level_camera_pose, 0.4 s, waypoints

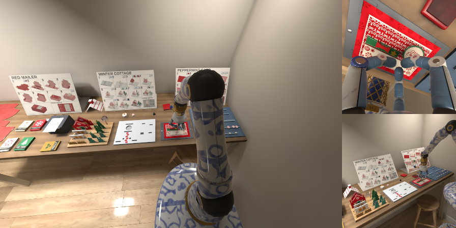R 50 683 474, -1 100 1, 100 1 6, 10, tips 0 -14 132, 11 6 131, -11 6 131. Base. Head -5 49. Camera 726, 0 76 65, 100 0 0
R513671369499600501600501506010t500500500i500500500m500500500 B500500500 E500500

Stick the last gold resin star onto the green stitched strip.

R553670369500600500600500501019t500497501i504502502m495502502
